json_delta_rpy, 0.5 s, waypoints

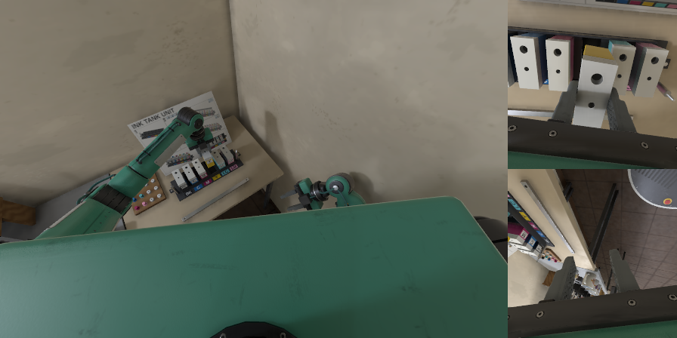R 316 -160 185, 4 67 -74, -82 -40 -41, 44. L 605 175 167, 0 0 -100, 39 -92 0, 36. Base. Head -6 61. Camera 120 -7 828, 49 -5 -87, -11 -99 0

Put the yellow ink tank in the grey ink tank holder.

{"right": {"position": {"x": 0.0, "y": 0.1, "z": 0.0}, "rotation": {"roll": -0.1, "pitch": 0.0, "yaw": 0.0}}, "left": {"position": {"x": -2.3, "y": 6.3, "z": -52.2}, "rotation": {"roll": 0.0, "pitch": 0.1, "yaw": 5.2}, "grip": 0.00}, "head": {"pan": 0.1, "tilt": 0.0}}
